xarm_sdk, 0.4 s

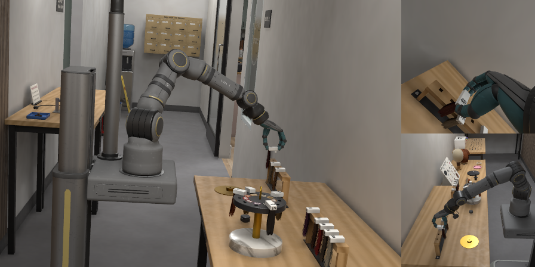R 550 244 168, 9 0 -100, 100 0 9, 31, tips 13 17 104, 18 60 105, 3 60 105. Base. Camera 89 -1733 594, 9 98 -19, 99 -7 8
arm.set_servo_cartesian([550.4, 243.6, 168.3, 175.0, -0.1, 90.2])
arm.set_gripper_position(329)
arm.move_thumb(13.0, 16.5, 104.2)
arm.move_index(17.7, 60.3, 105.3)
arm.move_middle(3.4, 60.3, 105.4)
base.move(0.0, 0.0, 0.0)

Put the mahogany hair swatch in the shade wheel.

arm.set_servo_cartesian([545.8, 182.9, 284.9, 175.9, 0.0, 94.2])
arm.set_gripper_position(174)
arm.move_thumb(13.8, 30.4, 101.3)
arm.move_index(17.7, 51.3, 103.3)
arm.move_middle(3.1, 54.3, 103.8)
base.move(0.0, -0.1, 0.0)
